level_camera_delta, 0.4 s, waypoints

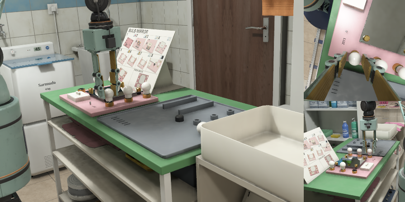R -193 349 1408, 1 100 0, 75 0 66, 47. Base. Camera 430, -2 27 96, 100 7 0

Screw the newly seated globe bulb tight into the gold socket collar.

R500500500500422500500 B500501500
